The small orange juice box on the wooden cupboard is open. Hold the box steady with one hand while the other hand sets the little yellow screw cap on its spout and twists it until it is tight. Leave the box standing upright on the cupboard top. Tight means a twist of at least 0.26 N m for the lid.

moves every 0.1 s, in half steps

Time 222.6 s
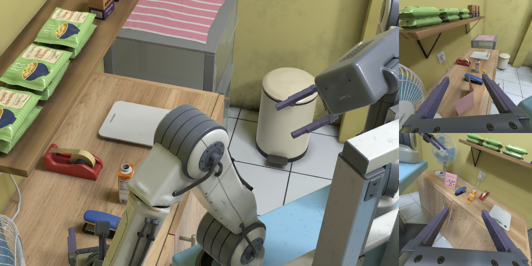C541 R558766559411538474465480591080e608677542 L454753460481538591598500521080e499670432

hold
R489504496494502502500 L502504509494506500500
R474510491487504506500 L508510522489514499500
R450522483475508511500 L515520545476528500500
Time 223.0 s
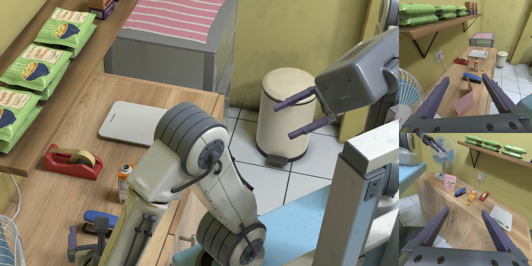C541 R557767558411536474466482592080e608678543 L455754461484540590598500518080e499670434

R426532477465512518500 L524532564466540501500
R408540471459516517500 L529540576457552503500
R399546469458516513500 L531544581456560507500
R394550468463516506500 L531546584454564511500
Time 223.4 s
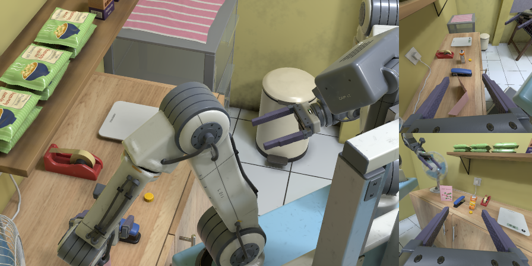C541 R540774553405521475475503597080e602687556 L460761475511562578599503484080e500668443

R393554469467514502500 L530548586455566515500
R396556472476514497500 L530548588456568523500
R397556473483512493500 L528550590459570526493
R402556477491512489500 L525554595463570530500
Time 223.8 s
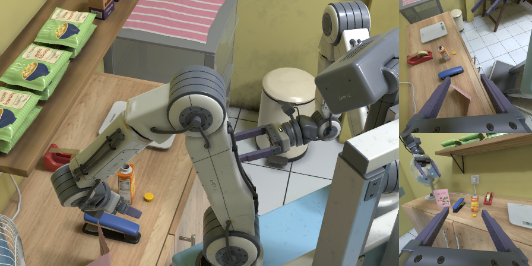C541 R522783548404519479482517597080e585697564 L465770490528582550583505445073e501667453

R405554480498512489500 L523558599465570533493
R410552483504514489500 L523564608470570539500
R414550487506516489500 L524568615474572544494
R420548490509516489500 L522574625480570547500
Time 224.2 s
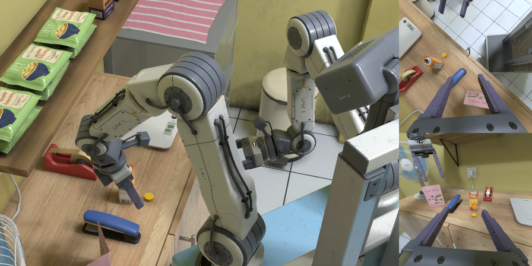C541 R507793545404525487491517598080e566703561 L469781509522595522551507414060e499669465

R424544495512518489500 L522578632487566549493
R429542498515518490500 L521584636495560549500
R435540501518520490500 L521586639504554547493
R445536503517518493500 L520584632510548539500
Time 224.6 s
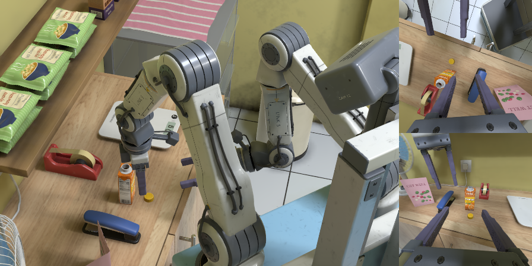C541 R494800545405532500503509600080e551707552 L472795532500599514515514402046e498674483

R451530505516518494500 L519576619515540532500
R464522505512516495500 L515562593513528524500
R476516505510512496500 L513546566512518516500
R487510503506508498500 L506530540508510509500
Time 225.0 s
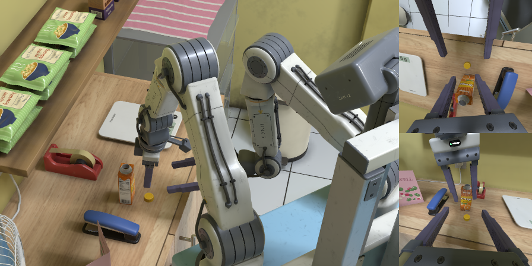C541 R488804546406534510511501599080e542709545 L475806548490597521495521402046e498682497

R494506502 L503518521507506505500
R497502500502502499500
hold
L500500500500500500500
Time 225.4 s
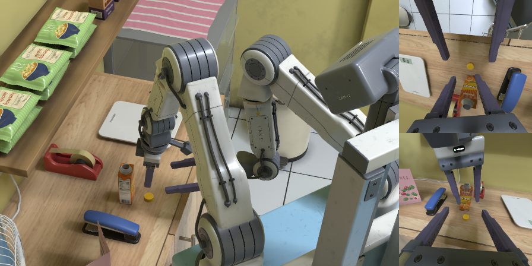C541 R488804546407534512513500599080e540710544 L475807550489597524493523403046e498683499

hold
hold
L500502500
L500516500496500498500
L498532501490500495500
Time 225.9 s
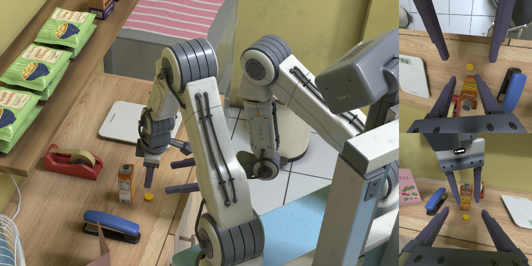C541 R488804546407534512512500599080e540710544 L475808550489597523493522403046e498684500

L498558501482500492500
L498574501474500488500
L500580500473500487500
L502572499474500488500
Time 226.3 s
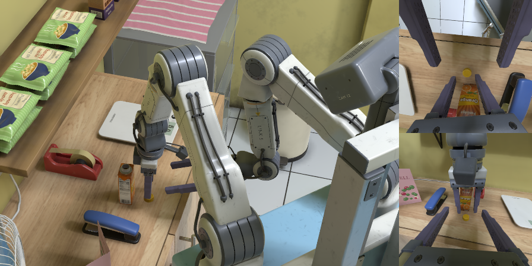C541 R488804546407534512513500599080e540710544 L475821550496600508494508400046e494693509

L502554499481500490500
L502538499486500493500
L502522499
L500512497496500498500
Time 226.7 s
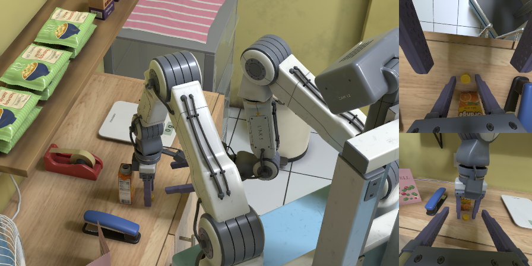C541 R488804546407534512512500599080e540710544 L475827550500600500495500400046e491701514

hold
hold
hold
L500500500500500500489
hold
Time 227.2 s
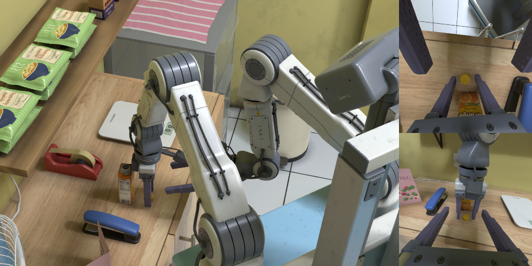C541 R488804546407534512512500599080e540710544 L475827550500600500495500400038e491701515

hold
hold
L500500500500500500465
hold
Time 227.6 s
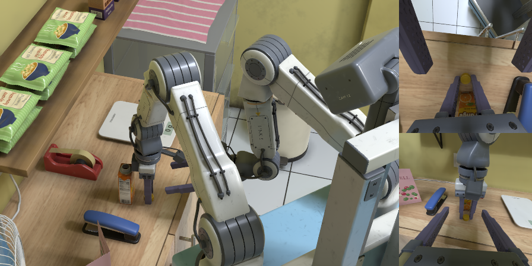C541 R488804546407534512512500599080e540710544 L475827550500600500495500400026e491701515

hold
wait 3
L500484500500494500500
L500466500500486500500
L500442500500474500500
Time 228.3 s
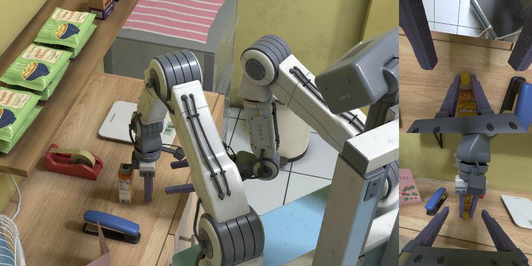C541 R488804546407534512512500599080e540710544 L475824550500600500499500400026e492700514

L500428500500466500500
L499420498500458500500
R497500500 L497420500500456500500
R486504502 L496424498500454500500
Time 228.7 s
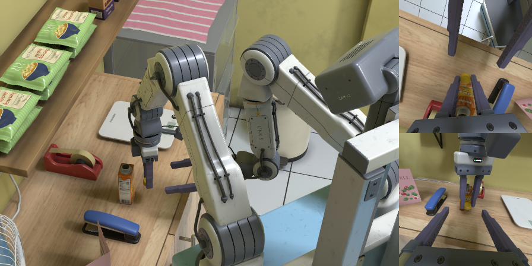C541 R487804546407534512512500599080e540710544 L475811550500600500524500403026e494692508

R469510504 L494430500500454500500
R449518505 L493438501500454500500
R431524510 L490444501500454500500
R420528512 L487452501500454500500
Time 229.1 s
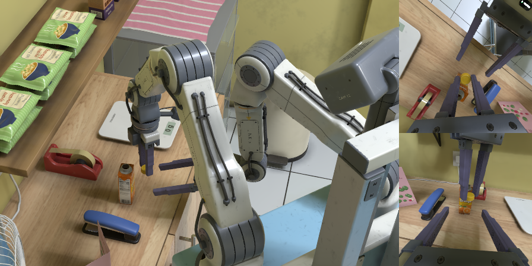C541 R478808547407534512512500599080e537712541 L473800550500600500549500413026e496686502

R414530511 L486458499500454500500
R410532510 L484468500499454498500
R411532511 L482474500500454500500
R419528510 L477482501500454500500
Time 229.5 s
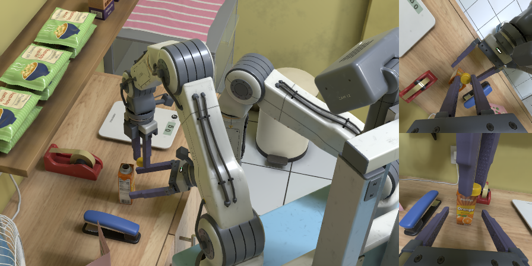C541 R463813549407534512512500599080e532718537 L470794550500600500571500430026e496684500

R431524510500500500490 L473488500500454500500
R447518506 L470496499500454500500
R464514505500502500480 L467504499500454500500
R480508502 L467510499500458500500
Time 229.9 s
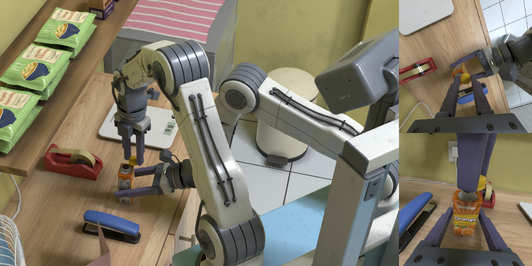C541 R454816550407534512513500599060e529723535 L465794550500600500588500452026e494685499

R490502501500500500483 L470512499500464500500
L476510500500474500500
L483508499500482500500
L489506499500490500500
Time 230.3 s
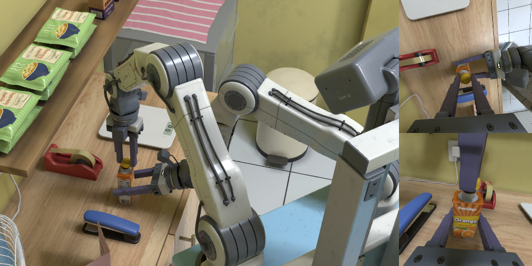C541 R453817550407534512512500599047e529724535 L461796549500600500594500466026e491686500

R500500500500500500494
L498502501
hold
hold
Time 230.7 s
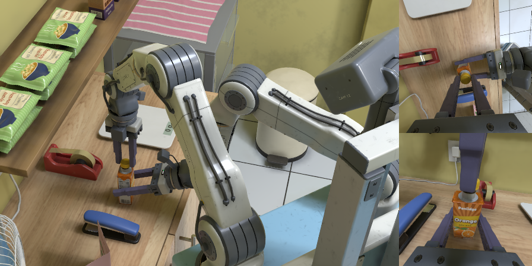C541 R453817550407534512512500599047e529724535 L461796550500600500595500467026e491687500

L500502500500498500500
L497506500
L494510500
L496510501500498500500
L497512500
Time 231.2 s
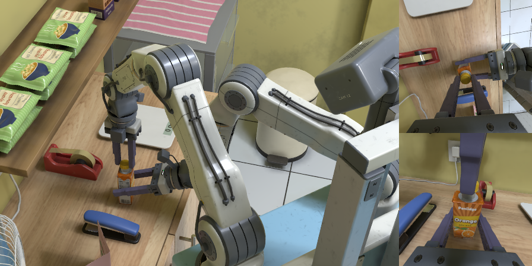C541 R453817550407534512512500599047e529724535 L460797550500600500595500468026e490688501

L500510500
L500512500
L500500500
hold
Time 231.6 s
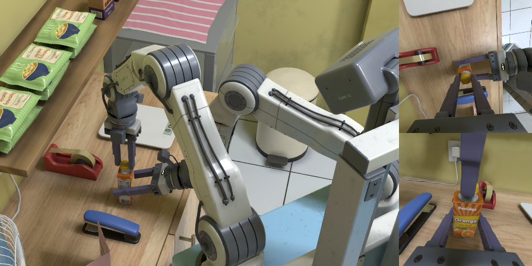C541 R453817550407534512512500599047e529724535 L460798550500600500595500469026e490688501

hold
hold
hold
hold
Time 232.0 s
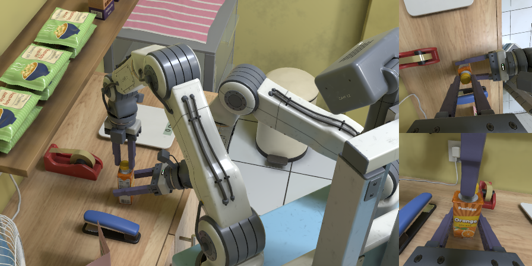C541 R453817550407534512512500599047e529724535 L460798550500600500595500469026e490688501

L502500499
L502498499500502503500
L503498497
L502504499
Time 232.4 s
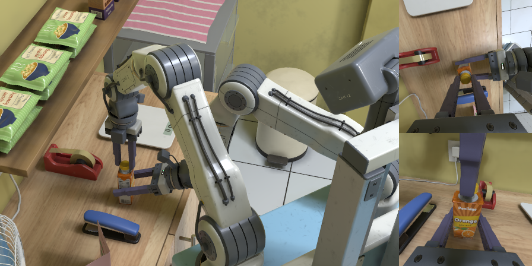C541 R453817550407534512512500599047e529724535 L460798550499600500595501468026e490688501

L502508499
L500512500
L500512500
hold
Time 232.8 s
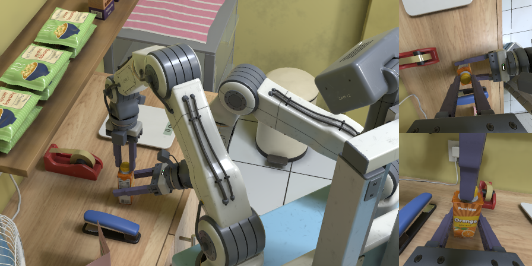C541 R453817550407534512512500599047e529724535 L460799550499600500595501468026e490688502

L500500500
L500500500500500500500
hold
hold
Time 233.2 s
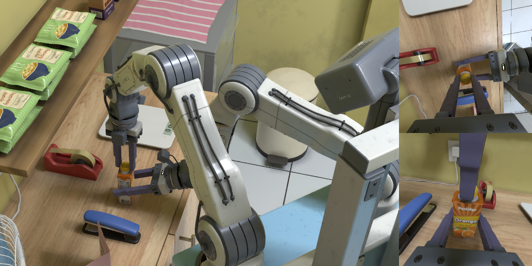C541 R453817550407534512512500599047e529724535 L460799550499600500595501468026e490688502

hold
hold
L500500500500504500500
L500500500500524500500
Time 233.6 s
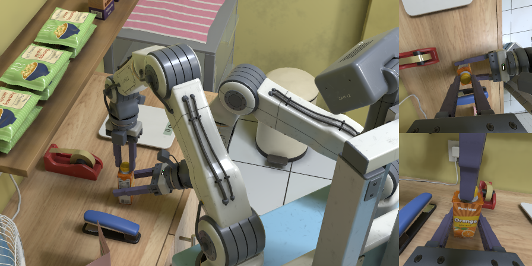C541 R453817550407534512512500599047e529724535 L460799550499600500595501468026e490688502

L499502498500552500500
L499502498500582500500
L499502498500602500500
L500502500500614500500
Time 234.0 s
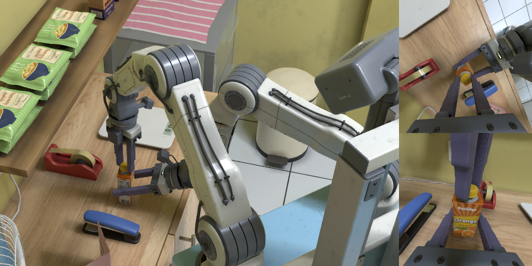C541 R453817550407535512512500599047e529723535 L460799549500600500574500433026e490688501

L500502500498618501500
L499502498498620501500
L499502498498620501500
L499502498500620500500
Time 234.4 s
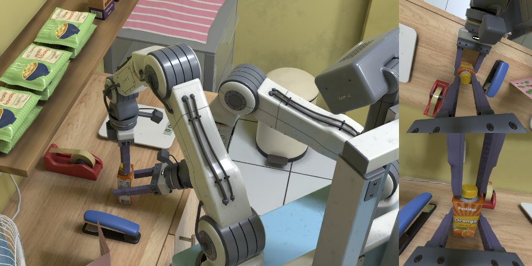C541 R453817550407535512512500599047e529723535 L460799549500600500513500401026e490688501

L499504498500620500500
L499504498498620501500
L499506498498620501500
L500508500498620501500
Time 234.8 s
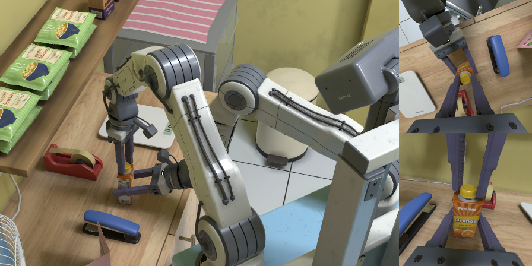C541 R453817550407534512512500599047e529724535 L460799549500600500445500416026e490688501

L499508498498620501500
L499506498498620501500
L497506500498620501500
L498506501500620500500
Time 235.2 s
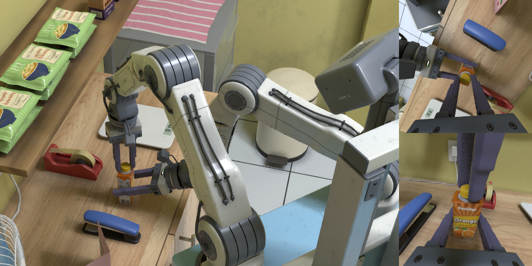C541 R453817550407534512512500599047e529724535 L460799549500600500407500464026e490688502

L498506501498620501500
L500506500498620501500
L500506500498620501500
L500506500500620500500
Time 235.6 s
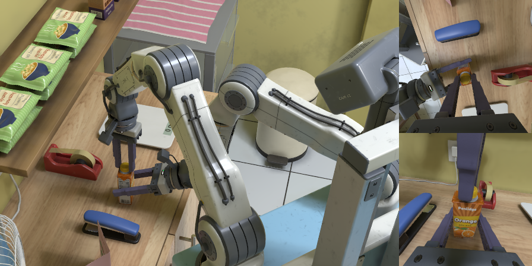C541 R453817550407534512512500599047e529724535 L460800549500600500409500542026e490688502

L500504500500620500500
L500504500500620500500
L500504500498620501500
L500504500498616501500
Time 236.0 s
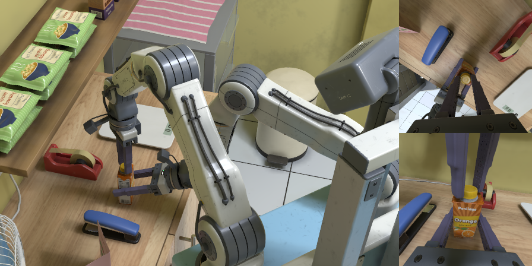C541 R453817550407534512512500599047e529724535 L460800549500600500459500591026e490689502

L500504500500604500500
L500504500500590500500
L500502500500572500500
L500502500500556500500
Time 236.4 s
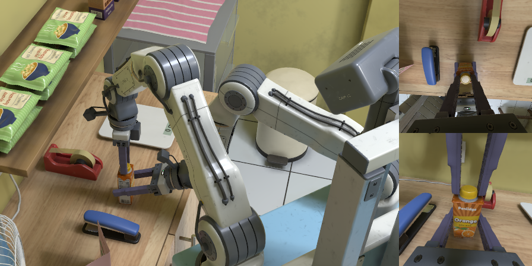C541 R453817550407534512513500599047e528724535 L460800549500600500513500599026e490689502

L500502500500542500500
L500502500500530500500
hold
hold
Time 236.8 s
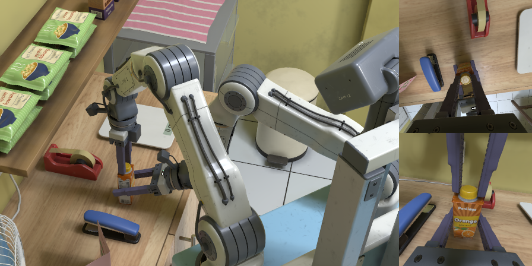C541 R453817550407534513514500599047e528724535 L460800550500600500531500595026e490689502

hold
R500500500500496500522 L502500499500502500524
hold
R500500500500498500500 L501500502
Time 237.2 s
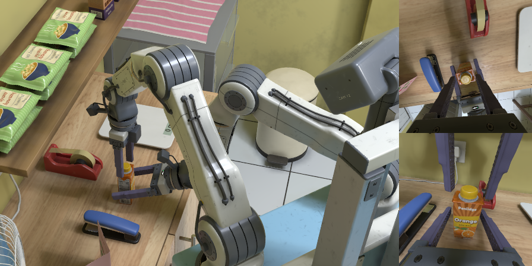C541 R453817550407534512513500599069e529724535 L460800549500600500533500594050e490689502

hold
R502500499500500500511 L501500502500502500510
R511494498 L504496499503502503500
R529488496 L509488495508502506500
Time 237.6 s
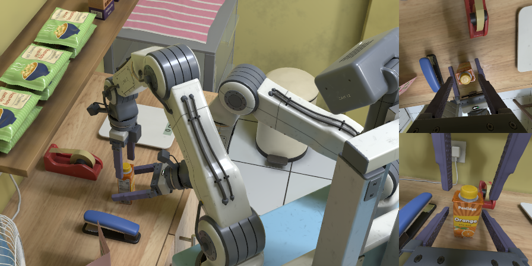C541 R454817550407534512512500599080e529723535 L460800550500600500534500594060e490688502

R556478494 L519474489515504508500
R579470490 L531460481521506511500
R597466487 L543448476525508513500
R604462486 L552440468526508514500
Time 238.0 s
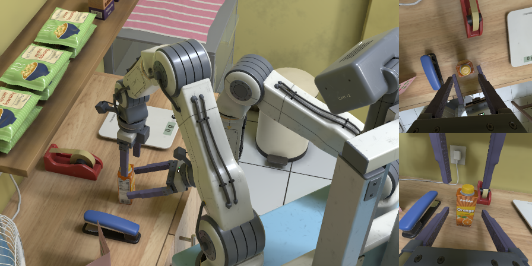C541 R466812549407534512513500599080e532717537 L465794547494599511537492593060e496680494

R600462487 L553440467525508513500
R590466488 L549446468521506511500
R571474491 L540458476515506508500
R552480492 L528470483510504505500
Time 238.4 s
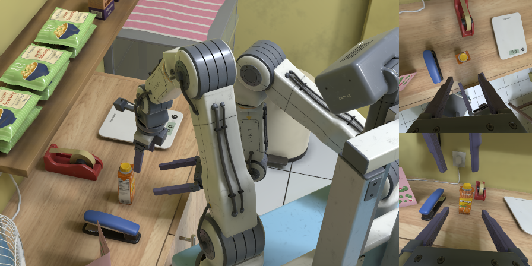C541 R482806547407534512513500599080e538711541 L473785542487596525542483589060e505671480

R531488496 L518482490505502503500
R517494498 L509490495
hold
hold
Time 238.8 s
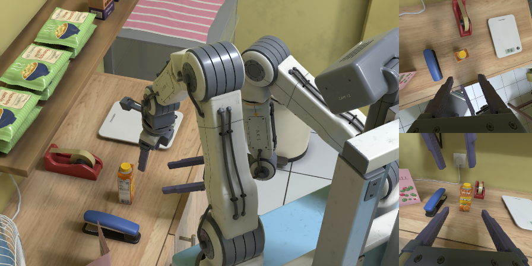C541 R486805546407534512512500599080e540710543 L476782540486595527543481588060e508669477

hold
hold
hold
hold
